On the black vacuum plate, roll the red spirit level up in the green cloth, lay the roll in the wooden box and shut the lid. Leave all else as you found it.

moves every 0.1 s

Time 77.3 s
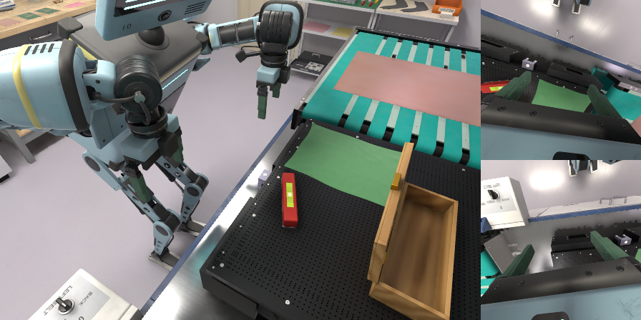C544 R456610349500600499541501591110e381550332 L518612423499600500540501591110e528580496

hold
B504502503
B516506512
B530512522
B542518531
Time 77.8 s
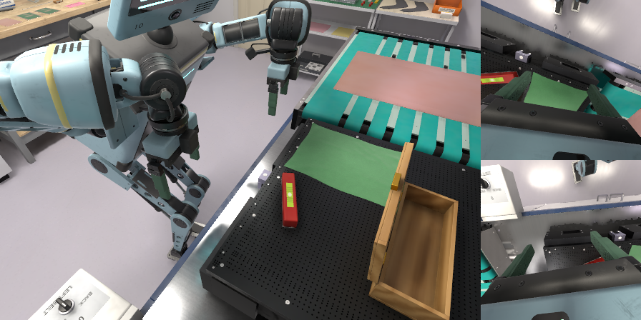C544 R470610351500600499537501593110e392550331 L528612428500600500536500593110e533580499

B548521535
B549521536
B544519532
B533514525
B519508514
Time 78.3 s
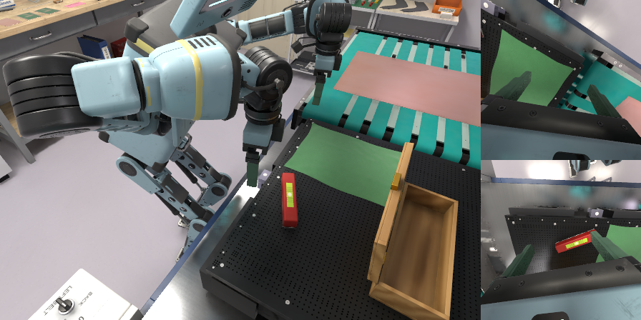C544 R507610360499600499527501596110e435550331 L556613442499600500526501597110e554580515

hold
hold
hold
hold
hold
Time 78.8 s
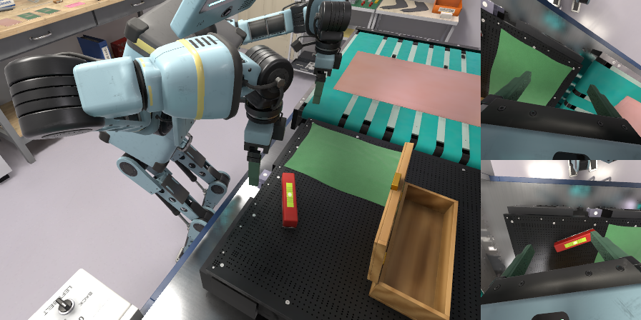C544 R508610360500600499526501597110e437550331 L556612443499600500525501597110e555580516

hold
hold
hold
hold
hold
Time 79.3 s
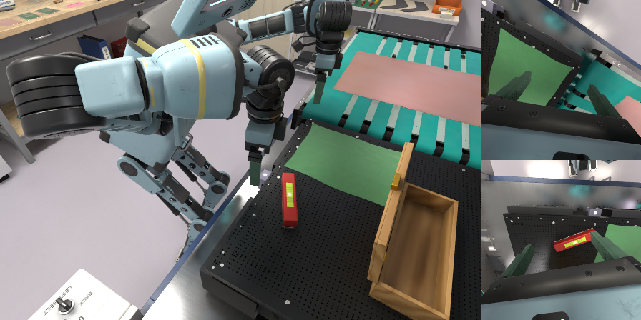C544 R508610360500600499526501597110e437550331 L557612443499600500525501597110e555580516

hold
R499500498
R498499495501500499500
R497499492501499499500e491505497
R496499490501499499500e490505498
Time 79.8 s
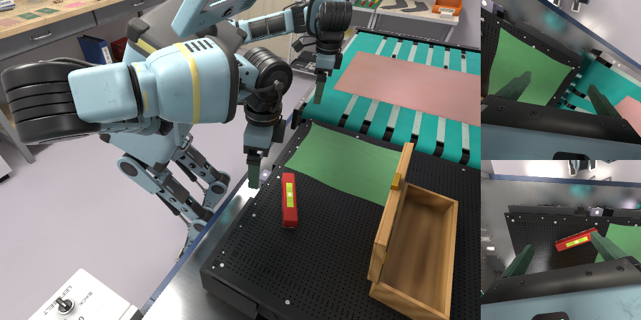C544 R507610358501600500525499597110e435552330 L557612443499600500525501597110e555580516

R495499488501499498500e488508496
R494500487502498497500e486511495
R494501485502497497500e485513494
R493502484502497498500e485516493
R493502484503496497500e485520492
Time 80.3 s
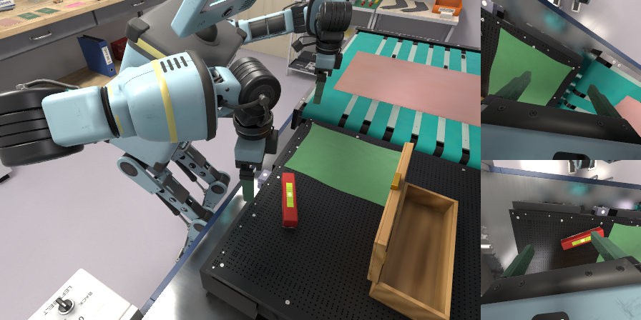C544 R504610351505600504521495598110e427558327 L557612443499600500525501597110e555580516

R493504485503495497500e484521492
R492506485503494497500e486523492
R493508486504493497500e487525492
R495510488504491497500e490528491
R497512490504490496500e494530491
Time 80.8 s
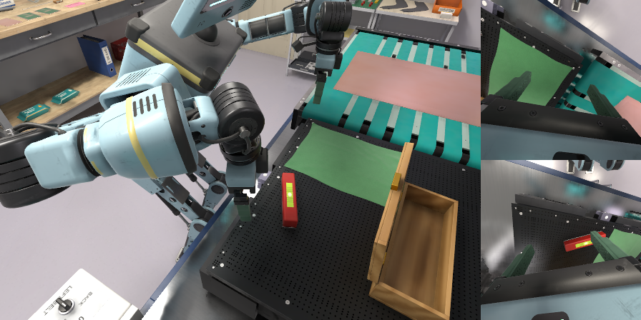C544 R500614342511598513506486599110e420572322 L557612443499600500525501597110e555580516

R499513493504489496500e497531491
R501514496504487496500e501532491
R504515499504485496500e506530492
R507515502503483496500e511530492
R509514505502482496500e515529492
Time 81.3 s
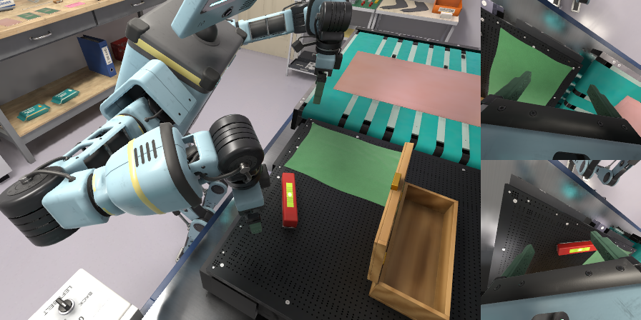C544 R502622342513596524477479595110e421589317 L557613443499600500525501597110e555580516

R512513508501481496500e519527492
R514512510501480496500e523525493
R515511512500479497500e526522495 Le499500500
R517508514499479496500e529518495
R518505515498478496500e531512497
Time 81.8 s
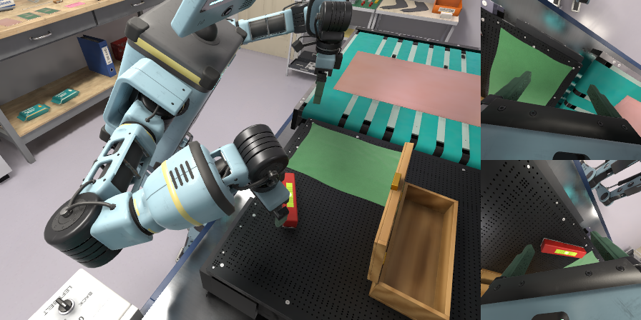C544 R511628348509595529441481579110e434602314 L557613443499600500525500597110e555580516

R517504515496478497500e532508498
R517502515495479497500e530504499
R517501515495479497500e532500501
R515499514494480498500e530496502
R514498513493481498500e529494503
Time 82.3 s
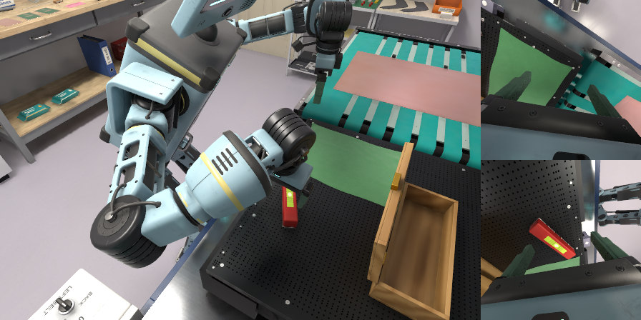C544 R519628356503598522414491551110e451603314 L557612443499600500525500597110e555580516

R513497512493482498500e525492503
R512496511493483498500e524491504
R511495509493485499500e521489504
R510495508493487499500e520489505
R508496507493488499500e518491505
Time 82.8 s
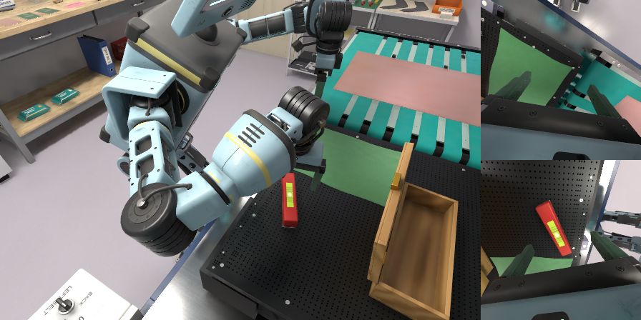C544 R526626361501600509403498524110e464598316 L557612443499600500525501597110e555580516

R506496505494490500500e513489504
R505496504495492500500e511489504
R505496503495493499500e510492504
R504498502496495500500e507495502
R502498501498497500500
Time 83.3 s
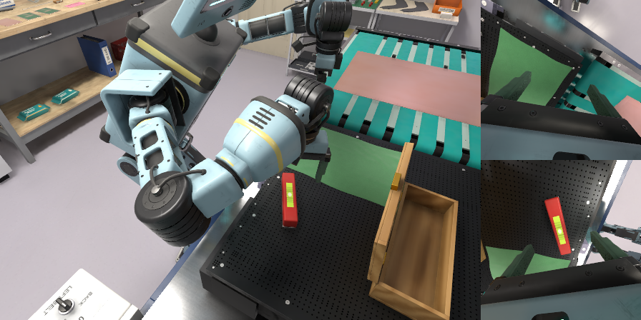C544 R528624363500600500401500511110e470594319 L557613443499600500525500597110e555580516

R501499501499498500500
hold
hold
R501499501
R501499503
hold
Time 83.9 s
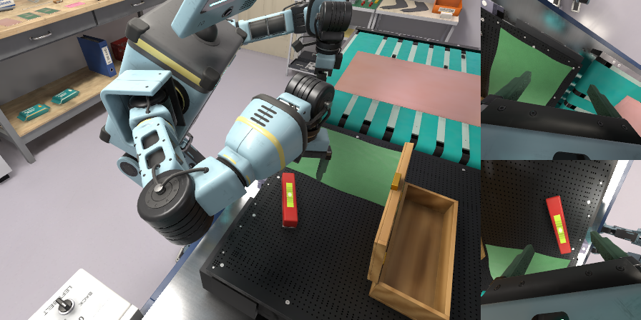C544 R529624364500600500400500510110e471593319 L557612443499600500525501597110e555580516

hold
hold
R501516500501501500460
R501532499
R501538499500500500500
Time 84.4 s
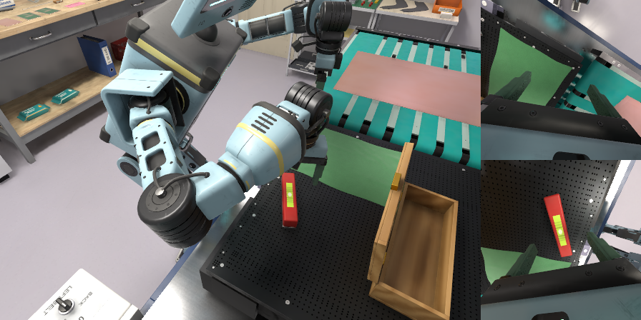C544 R529631364500600501401500511091e470596318 L557612443499600500525501597110e555580516

R500537499
R500534500
R500528500
R500516500e497502499
hold
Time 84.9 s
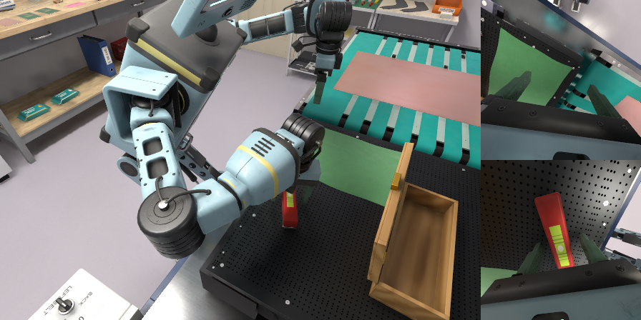C544 R529647364500600500401500510070e468602318 L557612443499600500525501597110e555580516

hold
hold
R500500500500500500460
R500500500500500500460
R500500500500500500460
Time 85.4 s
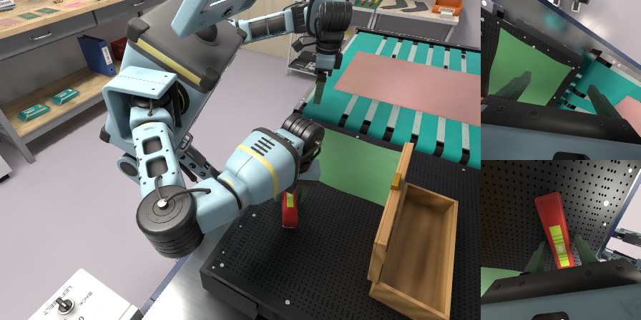C544 R529647364500600500401500510052e468601318 L557612443499600500525501597110e555580516

R500500500500500500460
R500500500500500500463
hold
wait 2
R501485501
R506471504500501500500
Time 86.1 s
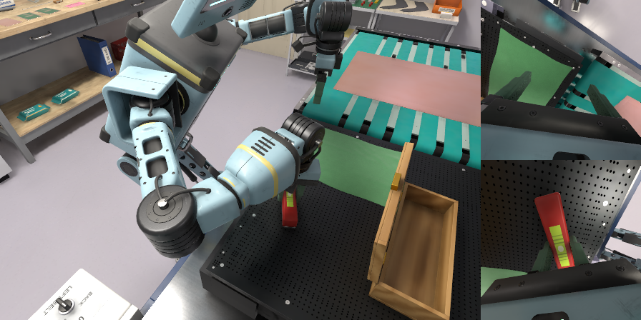C544 R529645364500600500401500510034e468601318 L557613443499600500525500597110e555580516

R521473516500505500500
R536485529500510500500
R545494535500512500500
R546498536500512500500e550495530
R545501536500512500500e545494532
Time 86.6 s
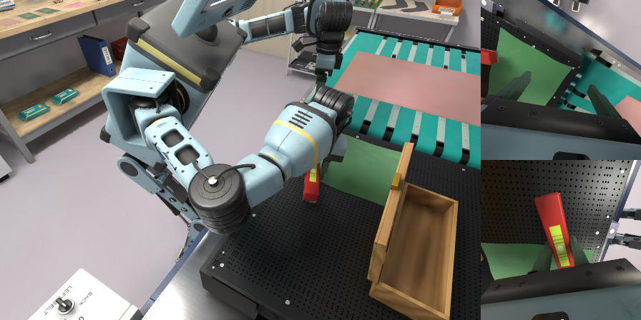C544 R547637378499600500404499527034e490598329 L557613443499600500525500597110e555580516

R546500536500512499500
R546501536500512499500
R545502536500512499500
R543501533500511499500
R538502529500510499500
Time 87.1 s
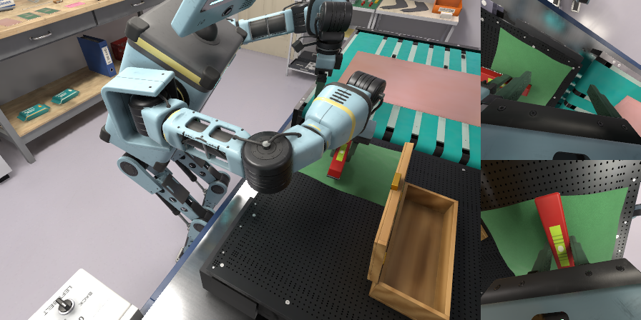C544 R571639397499600500412499547034e512596351 L557613443499600500525500597110e555580516

R527507520500507499500
R515513511500504499500
R506516504
R501516501e501505500
R500509500
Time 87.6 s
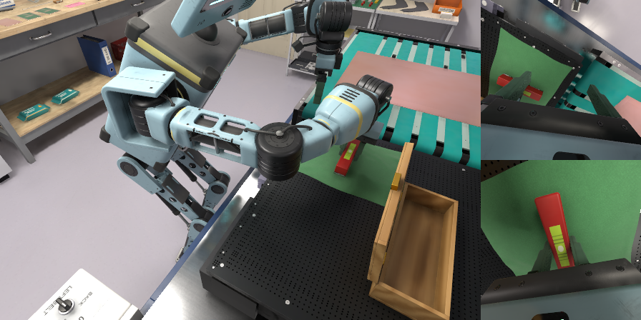C544 R579646404500600500416500554034e517599359 L557613443499600500525501597110e555580516

hold
hold
hold
R500501500500500500522
hold
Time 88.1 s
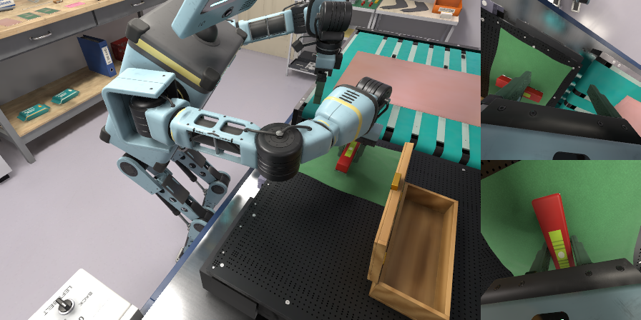C544 R579647404500600500416500554046e517599359 L557612443499600500525501597110e555580516

hold
hold
hold
hold
R499486499 L502506501500502500460e500499503
R497472499500502500500 L504512501500504500460e500499505
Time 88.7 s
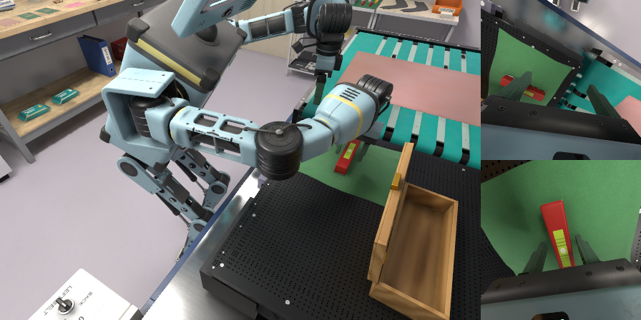C544 R579642403501600500416500554056e517598359 L557614443499600500527500596100e555580516

R490469499500510500500 L505518502500506500460e500499506
R482477499500519501500 L506523503500507500463
R477481497500525500500 L508525503500508499500
R474486496500527500500 L509528503500509499500
R472490496500527501500 L508529503500509500500
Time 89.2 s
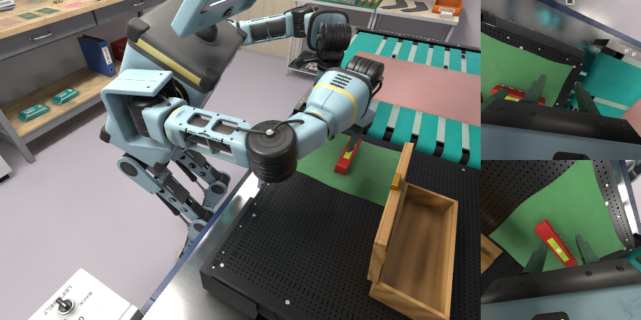C544 R568632402501600500444501583056e513593353 L561628445500600500541500591056e556585520

R471493497501528501500 L507529503500509500500
R470496497501528501500e486495482 L506526503500509500500
R471499497500528501500 L505522502500507500500
R471502497500528501500 L504518501500505499500
R471506497500528501500 L503514501500504499500
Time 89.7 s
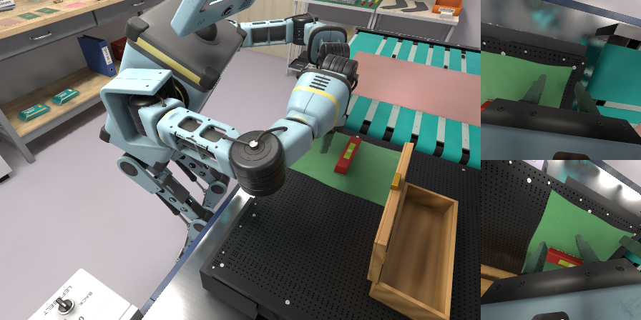C544 R552631400501600500493500600056e505592343 L564640446500600500553500585056e557592522

R473509497500528501500 L501506501
R474513497500528501500
R475517497501528500500 L500500500
R478518497501527500500
R482516498500523501500e490505490
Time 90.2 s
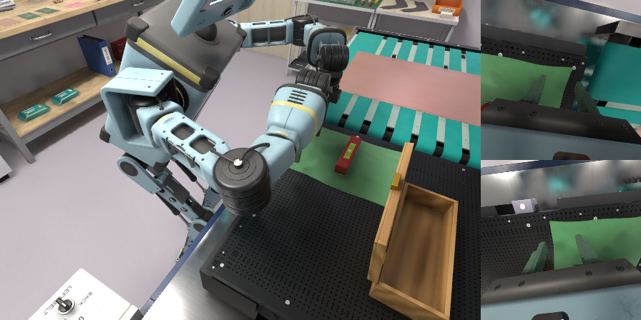C544 R539639399501600500543499590056e498596335 L564641446500600500554500584056e557593522

R486512499500517501500e493500494
R492506499500509500500e496501497
R498501500500503500500
hold
hold
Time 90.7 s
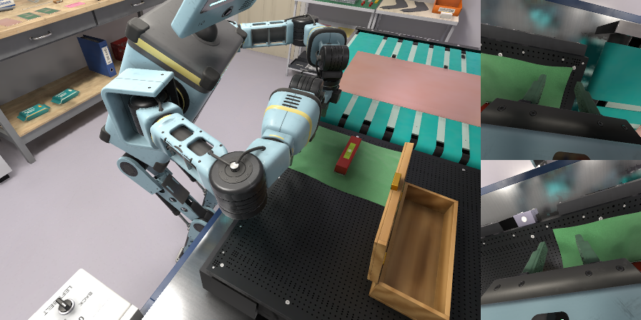C544 R536641399500600500554500584056e496596333 L564641446500600500553500584056e557593522

R500504500500499500480 L500505501500500500480
R500512500500498500500 L500512503500498501500
R500517501500497500500 L501517504500497501500
R501517501500497501500 L501518504500497500500
R501514501500497500500 L501514503
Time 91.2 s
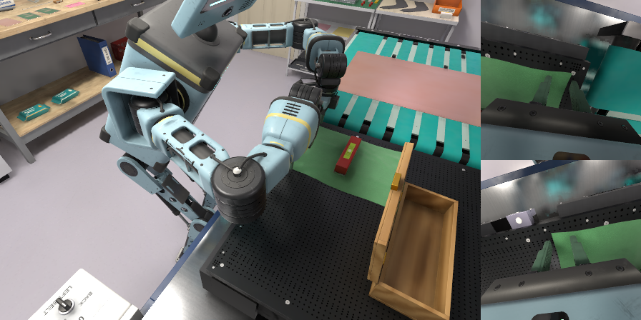C544 R536647399500600500551500586036e496600334 L564647448500600500551500586036e557597523

R500509501 L500508502500499500500
R499504500500500500500 L500503500
R500503500 L500503500
R500503500
hold
L500502500
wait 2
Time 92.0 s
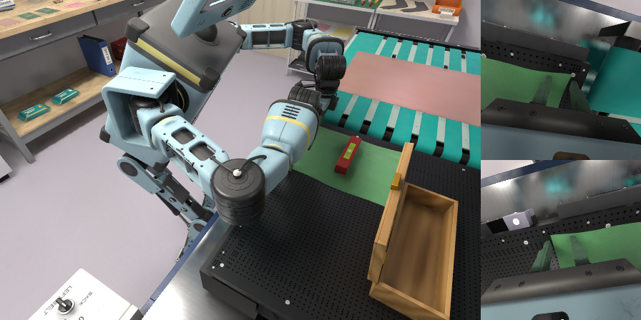C544 R536649399500600500550500587036e496601333 L564649448500600500550501587036e557598524

R504503507500500500464 L495502492501500500464
R508503514 L491502486
R507503511 L494502489
R503503504499500501500 L498502496
hold
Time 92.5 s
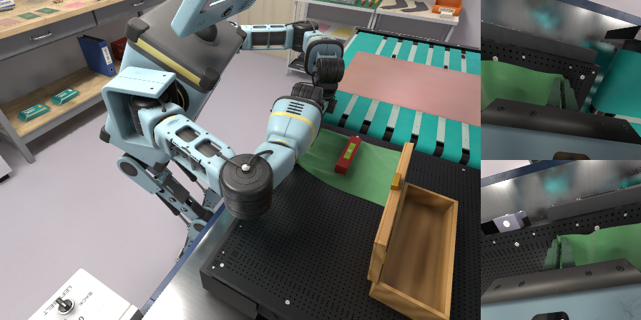C544 R539649403500600500549500587006e500601337 L562649444500600500550500587005e558598520

hold
hold
R492495503 L493494505
R484487507 L486486510
R480480509 L482480513
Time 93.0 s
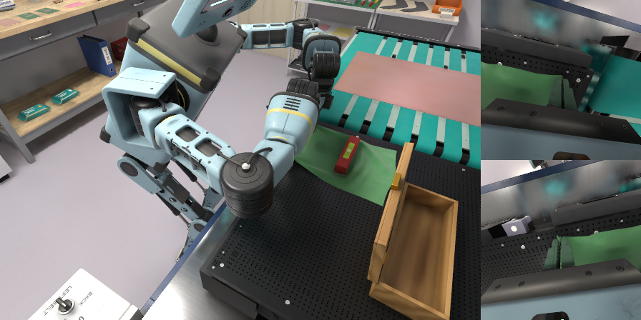C544 R534646405500600500550500587005e500600337 L558645447500600500550500587002e557596522

R479479510 L481479513
R479479510 L482479513
R480479509 L483479513
R484479507 L486479510
R491479503 L493479506
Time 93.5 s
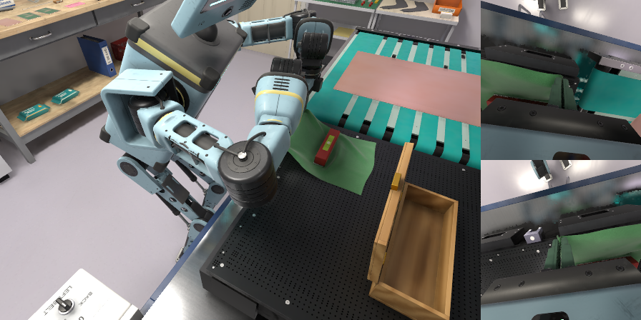C544 R524634409500600500550500587005e500593338 L549634453500600500550500587002e557590527

R509484494 L510484496
R526489485e498493500 L526488485
R534491480 L533491480
R534491480 L533492480
R533492481e501495501 L533492481500500499500e499493479
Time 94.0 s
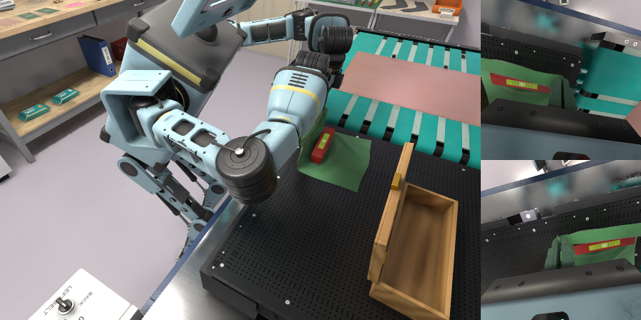C544 R539628401499600500550500587005e500591337 L564627445499600501550500587002e557588520

R533495481e499488502 L533494481e498493476
R534499481e502491504 L533500480
R534505481e503499503 L533507480
R533512481 L533512481
R531515482 L531515482500500499500
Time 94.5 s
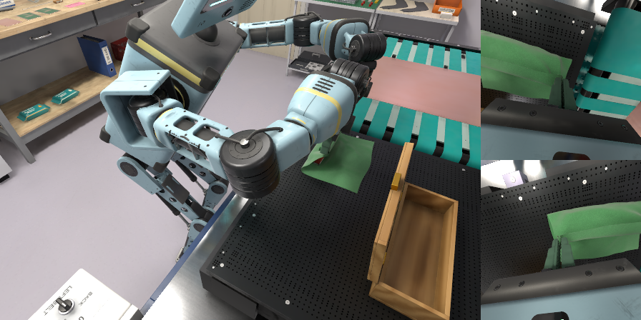C544 R557630391499600500550500587005e501588339 L582630434499600501550500587002e555587506

R528520484 L528521484
R525522486 L524523486
R517524490 L517524490
R510524494 L511524493
R506524498 L506524497
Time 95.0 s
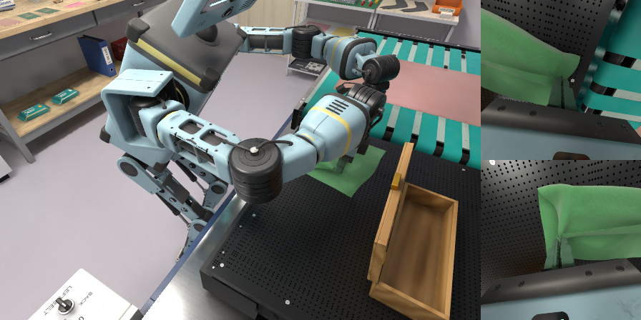C544 R567642385499600500550501587005e504595341 L591642429500600501550499587002e554593495

R503522499 L503522498
R502513499 L502514499
hold
R500500500
hold
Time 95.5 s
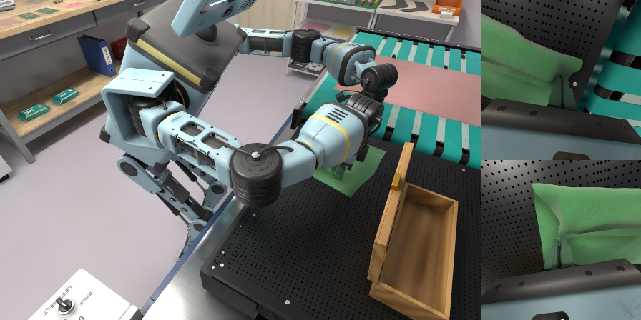C544 R567647385500600500550500587005e504598341 L592647428500600501550499587002e554596494

R500500500500500500519 L500501500500500500522
hold
hold
hold
hold
hold
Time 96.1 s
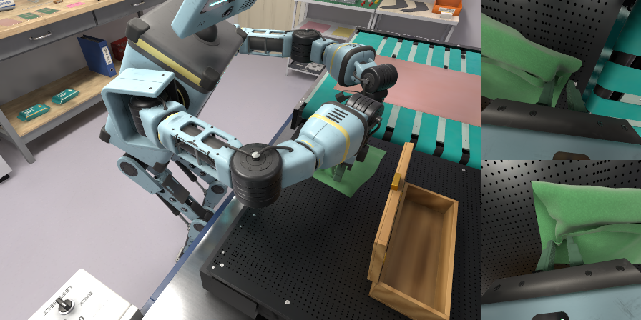C544 R567647385500600500550500587024e504598341 L592647428500600501550499587024e554596494

R498488498500500500532e499492499 L501488502500500500532
R497474496e497484498 L502474504
R497462496 L502461505
R498457497 L501457504
R499462498 L501463502
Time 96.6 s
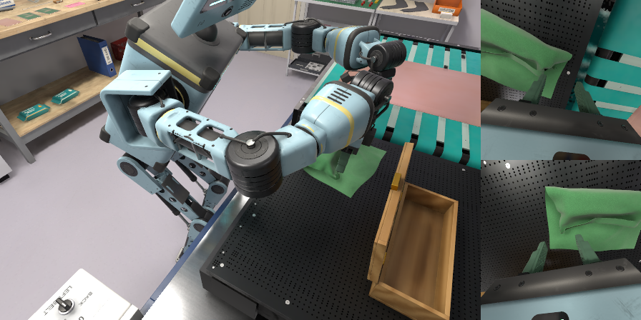C544 R566630383500600500550500587056e503591341 L593630430500600500550500587056e553589494

R500472500 L501473500
R500486500 L500486499
R500495500
L500500500
hold
hold
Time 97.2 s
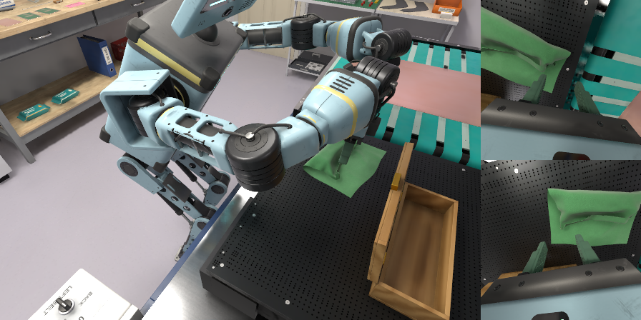C544 R566625383500600500550500587056e504587342 L593625430500600500550499587056e552585493

B499499505
B498497513
B496496523
B495494533
B493492541
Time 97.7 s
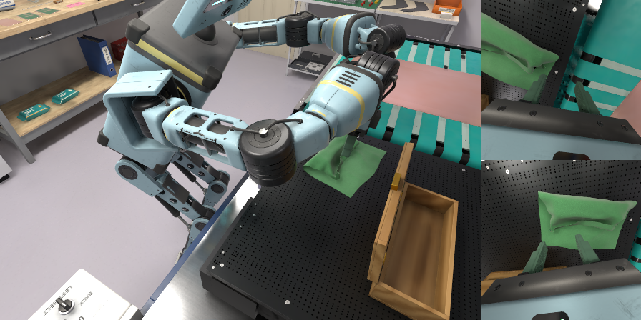C544 R569625390500600500544500590056e510587345 L593625439500600500544499590056e548585498

B492491549
B491489556
B491488563
B490487569
B489486573
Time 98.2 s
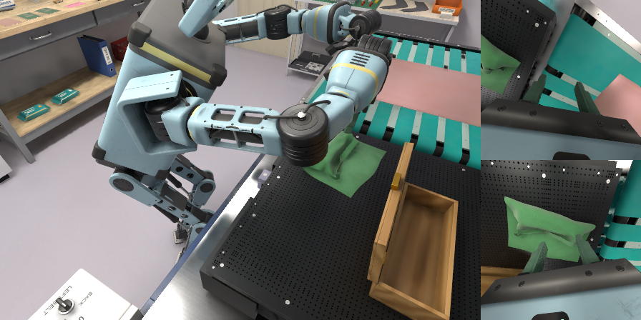C544 R576625415500600500523500597056e528587358 L589625468500600500524500597056e531585516

B488485577
B488484579
B488484580
B488484581
B488485579
